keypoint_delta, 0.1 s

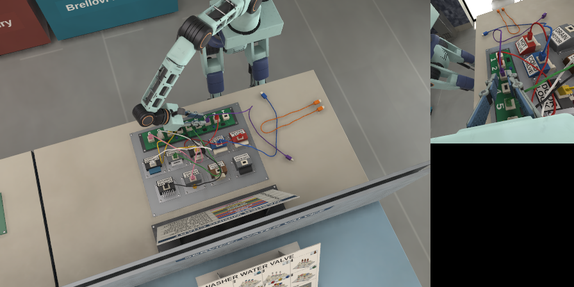R -17 1475 691, 73 64 25, 32 1 -95, 24. Base. Camera 1550, 3 93 37, 100 -3 0

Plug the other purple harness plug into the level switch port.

R485459484492504505496504506
